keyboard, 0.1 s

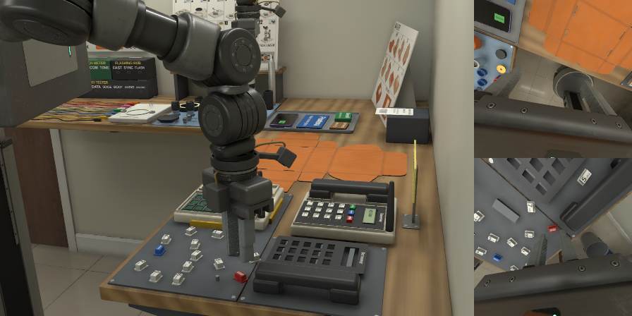R -14 384 720, 0 100 0, 62 0 -78, 24. L 26 211 1455, 0 100 0, -15 0 -99, 110. Base. Camera 1240, -1 31 95, 100 5 0

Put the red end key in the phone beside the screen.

-
